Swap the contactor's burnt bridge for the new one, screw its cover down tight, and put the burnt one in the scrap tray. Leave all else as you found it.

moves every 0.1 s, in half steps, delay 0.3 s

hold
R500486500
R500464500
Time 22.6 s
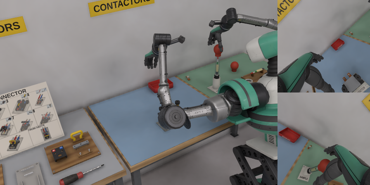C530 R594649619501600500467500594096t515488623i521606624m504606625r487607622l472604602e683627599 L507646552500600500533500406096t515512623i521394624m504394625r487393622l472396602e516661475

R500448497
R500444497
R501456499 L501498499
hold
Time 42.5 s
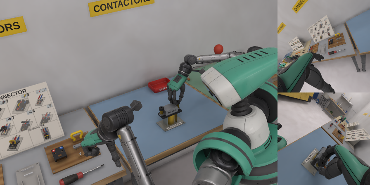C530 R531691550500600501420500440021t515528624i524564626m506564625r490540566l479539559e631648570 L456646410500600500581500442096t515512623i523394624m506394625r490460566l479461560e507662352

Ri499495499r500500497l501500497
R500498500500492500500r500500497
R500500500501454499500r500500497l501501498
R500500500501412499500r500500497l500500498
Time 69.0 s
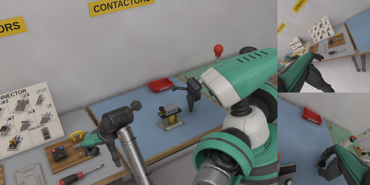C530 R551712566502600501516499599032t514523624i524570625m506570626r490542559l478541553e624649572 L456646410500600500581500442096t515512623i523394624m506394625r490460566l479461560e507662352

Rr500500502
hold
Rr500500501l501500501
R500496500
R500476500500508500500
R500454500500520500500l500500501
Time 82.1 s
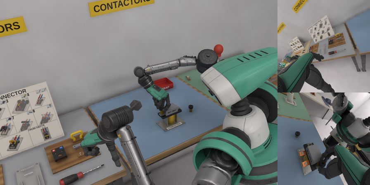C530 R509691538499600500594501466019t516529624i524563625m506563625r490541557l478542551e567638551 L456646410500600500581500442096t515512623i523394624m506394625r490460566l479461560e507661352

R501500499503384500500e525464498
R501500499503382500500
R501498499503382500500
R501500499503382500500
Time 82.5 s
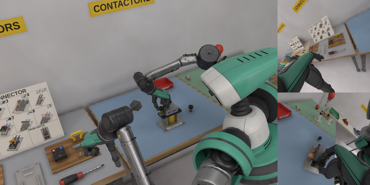C530 R509691538500600499590501544018t516530624i524564625m506563625r490542556l478542551e566630543 L456646410500600500581500442096t515512623i523394624m506394625r490460566l479461560e507662352

R501500499503382500500e570480538
R501498499501382501500
R501498501501382501500
R501498501501382501500e597514559
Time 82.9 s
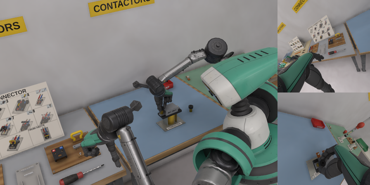C530 R509691538500600500540500592018t516531624i524564625m506563625r490542556l478542551e574624547 L456646410500600500581500442096t515512623i523394624m506394625r490460566l479461560e507662351

R501498501501382501500
R500498500501382501500
R500498500501382501500e594554551
R500498500500384503500
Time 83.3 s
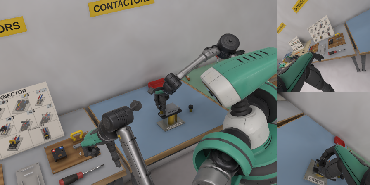C530 R509691538501600500453500588018t515531624i524564625m506564626r490542556l478542551e591624557 L456646410500600500581500442096t515512623i523394624m506394625r490460566l479461560e507662352

R501498501500396503500t499508498i499496499m500495498r500501500
R499498501500424503500t500502500i500499500m500499500r500501500
R499498501501452501500t500499500i500501500m500501500r500499500
R500498500500478500500t500499500i500502500m500502500r500499500
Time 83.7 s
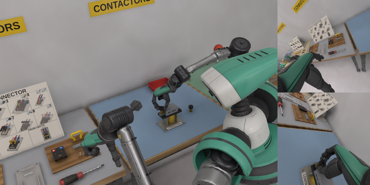C530 R509691538500600501404500528018t514530624i524564625m506564626r490542556l478542551e608633567 L456646410500600500581500442096t515512623i523394624m506394625r490460566l479461560e507662352

R500500500500492500500t500499500i500503500m500503500
Rt500499500i500503500m500503500
Rt500496500i500504500m500505500r500499502l500499501
Rt500495500r500498503l501497503
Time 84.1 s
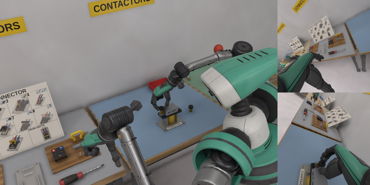C530 R509691538500600501400500498023t515528624i524565625m506566626r490542556l478542551e613640570 L456646410500600500581500442096t515512623i523394624m506394625r490460566l479461560e507662352

Rt500497500i500502500r500499506l501498505
R500498500500502500500r500500504l500499503
R501498499500528500500r500500503l500500502e494478491
R501498499499566499500r500500502l500500502e478472488
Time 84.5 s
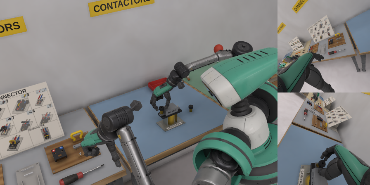C530 R509691538499600501400499498032t515524625i524570625m506570626r490540559l479539553e613640570 L456646410500600500581500442096t515512623i523394624m506394625r490460566l479461560e507662352

R501496499500596500500r500500502
R500498497499612501500r500500502l501500502
R499498499499618501500r500500502
R499498499500620500500r500500502l500500502
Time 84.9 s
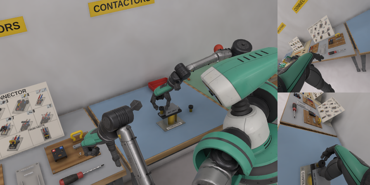C530 R510691538500600500403500526032t515523625i524570625m506571626r490540563l478539557e611637569 L456646410500600500581500442096t515512623i523394624m506394625r490460566l479461560e507661352

R499498499500620500500
R500500497500620500500l500500501e400466435
R501502499500620500500e408474431
R501500499499620499500
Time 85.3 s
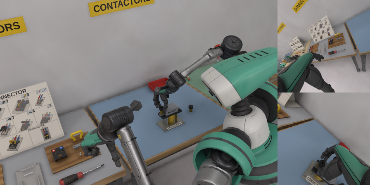C530 R509691538499600500452500588032t515523625i524570625m506571626r490540566l479539559e596628562 L456646410500600500581500442096t515512623i523394624m506394625r490460566l479461560e507662351

R501500499499620499500e424502445
R500500500499620499500
R500500500499618499500e444520465
R501502499497618500500
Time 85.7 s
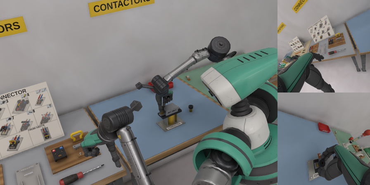C530 R509691538499600500532500595032t515523625i524570625m506571626r490540566l479539560e578624550 L456646409500600500581500442096t515512623i523394624m506394625r490460566l479461560e507662352

R500500500499618501500
R501500501500618500500e480526500
R501500501500618500500
R500498500499618501500
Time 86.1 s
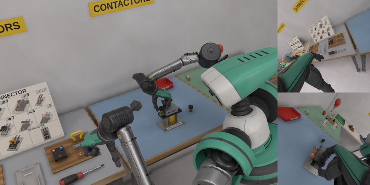C530 R509691538499600500591500541032t515523625i524570625m506571626r490540566l479539560e567627543 L456646409500600500581500442096t515512623i523394624m506394625r490460566l479461560e507661351

R501500501499620501500e526510536
R501500501499620501500
R501500501499618501500
R501498501497618503500e583498562
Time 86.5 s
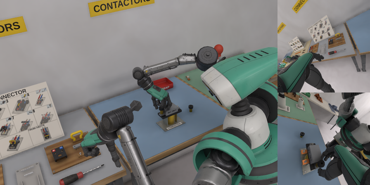C530 R509691538500600501596501471032t515523625i524570625m506571626r490540566l479539560e565632545 L456646410500600500581500442096t515512623i523394624m506394625r490460566l479461560e507661351

R503498500497620503500e598502566
R503496500499620504500e607506564
R503498500500620503500e614506554
R503498500500618503500e613510544
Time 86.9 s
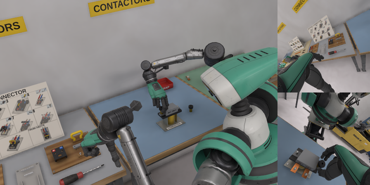C530 R509691538500600501534501406032t515523625i524570625m506571626r490540566l479539560e576632554 L456646410500600500581500442096t515512623i523394624m506394625r490460566l479461560e507662351

R501500499500618503500t500506500i500495500m500494500e607506530
R500500500500618506500e593488510
R499500499500598506500t500505500i500495500m500494500
R501498496499556504500t500505500i500495500m500495499
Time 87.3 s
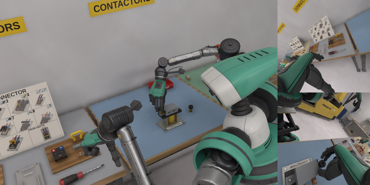C530 R510691538501600501454501411032t515523625i524570625m506571626r490540566l479539560e596633565 L456646410500600500581500442096t515512623i523394624m506394625r490460566l479461560e507661351

R501498496500518503500t501503499i499498499m500498499
Rt502509497i499497499m500496498r500500498l500500498
Rt502514495i499495498m500494497r500500497l501500497
Rt501512497i500496499m500495498r500500497
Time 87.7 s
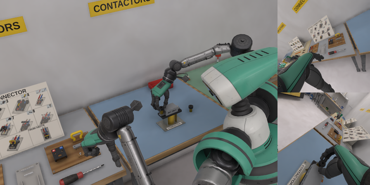C530 R509691538500600500414500449021t514528625i524564626m506564626r490540566l479539560e610629565 L456646409500600500581500442096t515512623i523394624m506394625r490460566l479461560e507661351

Rt501509498i500497499m500496498r500500497l501501497
R500496497t501508498r500500497
R499496496t501509497i499497499r500500497l500500498
Rt501511497i499496499m500495498r500500497l500500498
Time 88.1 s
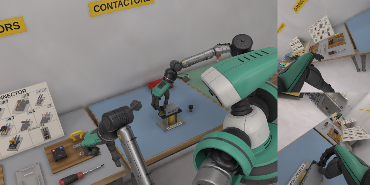C530 R509692538499600500414500449019t515530624i524564625m506564625r490540563l479539557e610629565 L456646410500600500581500442096t515512623i523394624m506394625r490460566l479461560e507661351

Rt501513496l500500498
R500496497t501514496m500495498r500501497l500501498
Rt501515496i499495499m500494498l500501498
R500496497500496500500
R500496497501460499500r499501499l500501499e477536517
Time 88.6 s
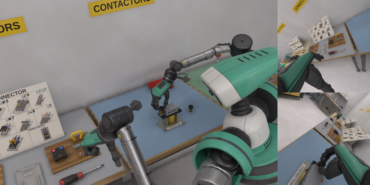C530 R509691538500600500414500448019t515529624i523563625m506563625r490540559l479540553e610629565 L456646410500600500581500442096t515512623i523394624m506394625r490460566l479461560e507661351

R500496497501418499500
R499498499500390500500
R500496497500382500500r500502499
R500496497500380500500
